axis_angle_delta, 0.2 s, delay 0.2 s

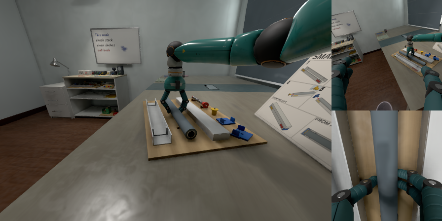R 624 -315 35, 0 0 -100, -27 -96 0, 32, tips 0 -24 144, 12 26 146, -12 26 146. L 389 254 453, 69 -68 -27, -73 -64 -25, 126, tips 0 75 145, 12 -74 147, -12 -74 147. Base. Head -28 21. Camera 183 -43 232, 83 -43 -36, -46 -89 0

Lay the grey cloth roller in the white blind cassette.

right position: 0.0 0.0 1.2; gripper: 1.7; thumb: 0.0 1.9 -0.7; index: 0.0 -1.7 -0.5; middle: 0.0 -1.7 -0.5
left position: 0.0 0.0 0.0
base: 0.0 0.0 0.0
head: 0.1 -0.1
